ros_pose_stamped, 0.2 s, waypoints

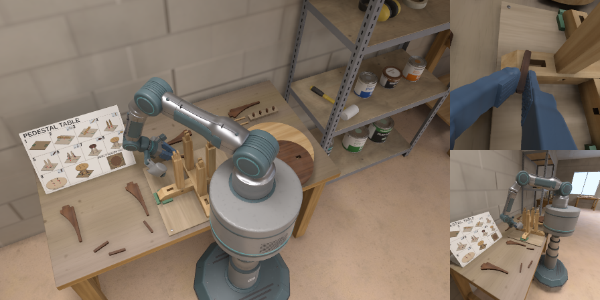R 449 159 800, -19 -71 -68, -97 26 0, 9. Base. Camera -608 450 2247, 55 -28 -79, -43 -90 2
pose: {position: {x: 0.4493, y: 0.1591, z: 0.7996}, orientation: {x: 0.560, y: -0.726, z: 0.241, w: 0.316}}
gripper: {position: 0.0091}
base: {forward: 0.0000, left: 0.0000, turn_left: 0.000}

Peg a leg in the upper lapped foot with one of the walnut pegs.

pose: {position: {x: 0.4440, y: 0.1661, z: 0.8041}, orientation: {x: 0.567, y: -0.721, z: 0.244, w: 0.315}}
gripper: {position: 0.0071}
base: {forward: 0.0000, left: 0.0001, turn_left: 0.000}
